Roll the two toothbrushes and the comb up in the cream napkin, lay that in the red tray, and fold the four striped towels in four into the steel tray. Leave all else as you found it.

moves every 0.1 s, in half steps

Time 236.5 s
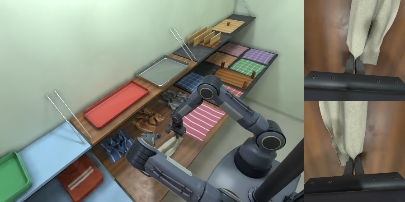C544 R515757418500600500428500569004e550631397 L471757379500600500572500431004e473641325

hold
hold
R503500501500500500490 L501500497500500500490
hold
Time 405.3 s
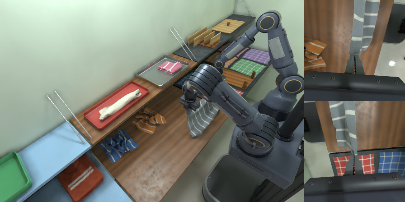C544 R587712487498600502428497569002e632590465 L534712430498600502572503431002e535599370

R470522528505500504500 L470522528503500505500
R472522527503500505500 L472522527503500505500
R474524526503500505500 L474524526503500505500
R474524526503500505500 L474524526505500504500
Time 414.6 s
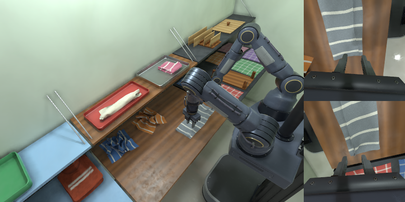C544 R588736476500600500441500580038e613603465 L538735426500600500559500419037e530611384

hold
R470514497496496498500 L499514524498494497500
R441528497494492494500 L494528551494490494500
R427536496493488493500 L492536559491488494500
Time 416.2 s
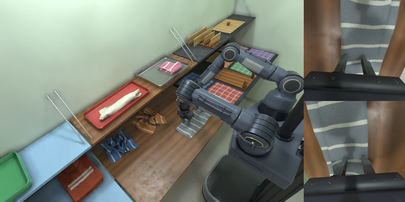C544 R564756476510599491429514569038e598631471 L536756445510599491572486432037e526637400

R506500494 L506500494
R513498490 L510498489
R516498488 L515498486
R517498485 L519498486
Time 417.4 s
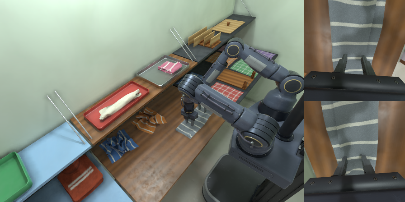C544 R569750471507600494428509569038e600623468 L540750440507600494572491431037e528629399

R504456500505500504500 L502454496505500504500
R504470500502500503500 L502470499502500503500
R502488499
L502498499
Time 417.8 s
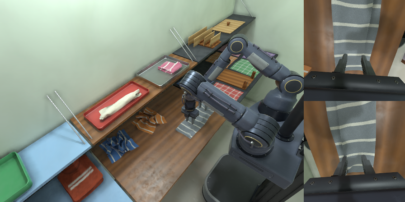C544 R570745471505600495428507569038e603617466 L540745440505600495572493431037e530623397

hold
R503498498 L500498500500502500500
R506496491501512502500 L496498509502512499500
R508496483502522503500 L491498520503522498503
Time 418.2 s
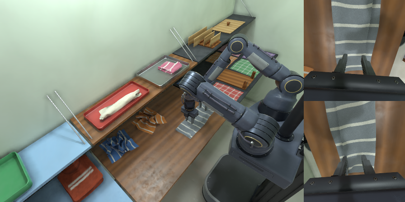C544 R570745470504600495432506573038e602617466 L540745441505600496568493427037e530624397

R511496476501528506500 L489496524504528500500
R511498476501530506500 L487496525504528500500
R511498479500530504500 L490496525504528500500
R507498477500528504500 L489498524503530498500
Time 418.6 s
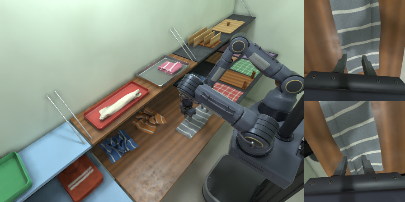C544 R572745465499600495448504585038e602614462 L537744446506600497552495415040e528627396

R506498480500528504500 L490498522505530497500
R506498480502530503503 L492498521505528497500
R504498481502530503500 L497498521504528500500
R503498482500528504500 L497498521504528500500
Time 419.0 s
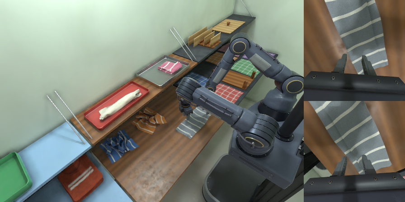C544 R573744461496600497467501594041e601612457 L535744451507600499533497406040e526630396

R502498485500528504500 L500498519504530500500
R500498486500528504500 L501498516503528498500e490522495
R498498485500530504500 L505498516505528497500
R494500487500530504500 L506500513505530497500
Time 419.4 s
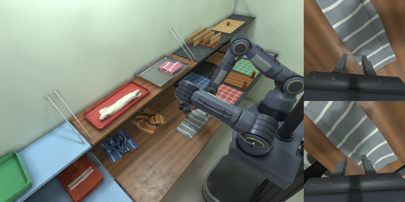C544 R572744459492600499488500599041e600611453 L536744455509600500513499401040e524634395

R493500488502528503500 L509500511503530498500
R493500488502528503500 L512500511502528499500
R489500486500530504500 L513500513499528498500
R487502487500528504500 L515502512499528498500
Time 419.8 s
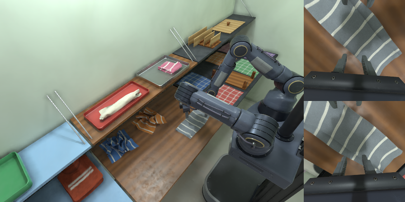C544 R570745456489599501509500600041e597611448 L538744457510599499492499400040e524637396

R484502489502528503500 L516502514499528498500
R485504488501528502500 L516504514498530497500
R484504486501528502500 L517504515498530497500
R483506487500530504500 L515506517501528497500
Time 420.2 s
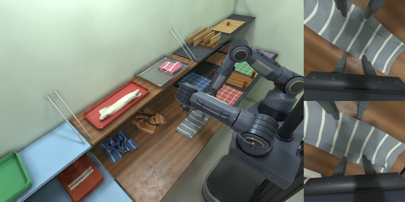C544 R566746454489599505529499596041e595613441 L541746460512599495471499404040e525641400

R483506487500530504500 L517506515501528497500
R484506489502528503500 L516506514499528498500
R485508491502528503500 L515506512499530498500
R486508490502530503500 L512508511499530498500
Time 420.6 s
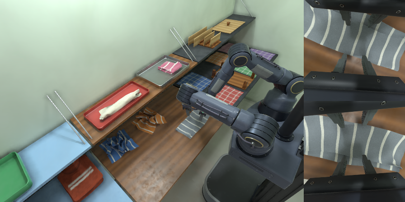C544 R562748452487599508548499588041e592615434 L543747463512599492452499412040e527644403

R489508493499530503500 L511510510500528496500
R491508494499528503500 L511508510500528496500
R493510497502528503500 L508508505499528498500
R497510495502526503500 L505508504499526498500
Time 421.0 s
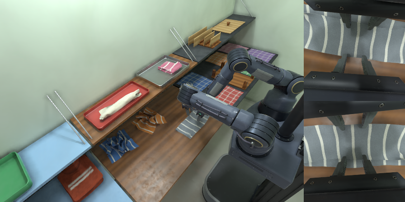C544 R560750451487599511565500576041e590618428 L545749465513599489435500424040e528648406

R499510498501518502500 L503510501499518498500
R500512500 L503512501
R501514502 L502514499
R502516499 L502516499
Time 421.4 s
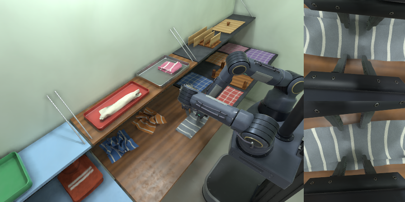C544 R560753451488599512569500572041e588621426 L545752465513598488431500428040e529651407

R502516499 L502518499
R502518499 L502520499
R503520501 L502520499
R503520501 L502520499
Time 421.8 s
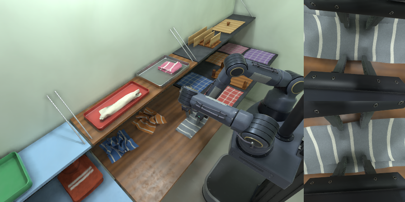C544 R560757451488599512569500572041e587624427 L545756465513598488431500428040e529654408

R502512499 L502512499
R502506499
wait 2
R502506499500500500493 L500502500500500500493
hold
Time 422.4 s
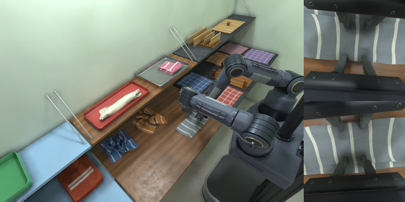C544 R560757451488599512569500572041e586625427 L545757465513598488431500428040e530655408

hold
R503506501500500500493 L502502499
hold
R503506501500500500493 L502502499500500500493
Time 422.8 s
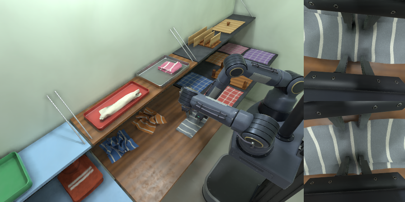C544 R560757451488598512569500572027e586625427 L545757465513598488431500428033e530655408

hold
R503506498500500500493 L502502499500500500493
hold
R503506498500500500494 L502502499500500500493
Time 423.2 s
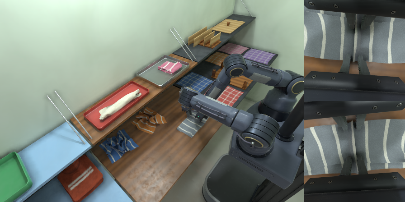C544 R560757451487598512569500572015e586625427 L545757465513598488431500428020e530655408

hold
R504506500500500500496 L502502499500500500495
hold
L502502499500500500497
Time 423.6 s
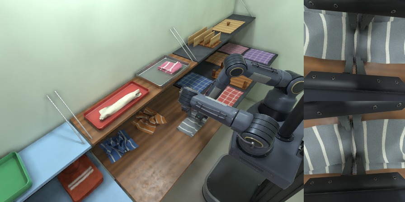C544 R560757451487598512569500572009e587625428 L545757465513598488431500428006e530655408

hold
R504506500500500500497
hold
R504506500499500498497
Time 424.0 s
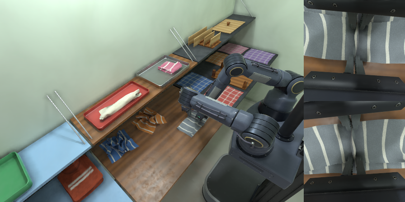C544 R560757451487598512569500572008e587625428 L545757465513598488431500428004e530655408

hold
hold
R504504500502500499500 L503498498
R504502500 L503496498
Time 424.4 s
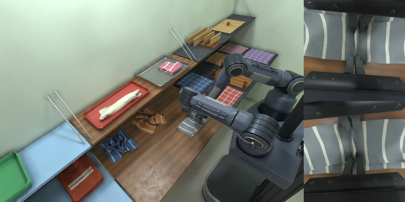C544 R560757451487598512569500572008e587625428 L545757465513598488431500428004e529655408

R504496500 L502490499
R503492498 L502486499
R503486498500500500497 L503482501
R504484500 L504480500
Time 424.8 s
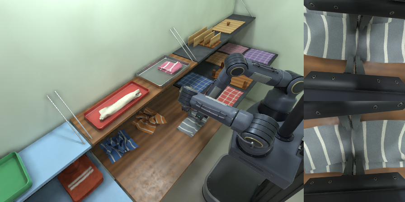C544 R560755451487598512569500572005e587623427 L545755465513598488431500428004e529653408

R504480500500498500500 L503478498500496500500e495490492
R506476499500494500500 L502474496500494500500e494486490
R505468497500492500500 L501470494500494500500e494482490
R505464497500494500500 L504464495500494500500e495480492
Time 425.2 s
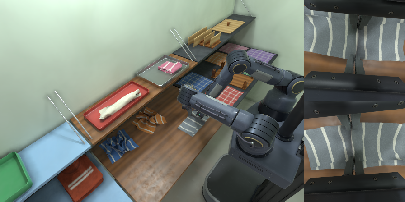C544 R560750450487598512567500574004e589619427 L545750464513598489433501426004e528650406

R508460497500494500500 L503460493498492501500
R509460499500494500500 L505460492498494501500
R507474500e512480493 L504472495
R503490498
